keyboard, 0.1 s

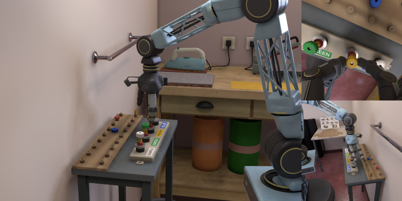R 0 524 1560, 0 100 0, -14 0 99, 21, tips 0 -23 176, 30 126 155, 0 21 178, -30 125 157. Camera 607, 0 28 96, 100 0 0

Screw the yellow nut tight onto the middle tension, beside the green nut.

> q1 thumb 0 -2 0 middle 0 2 0
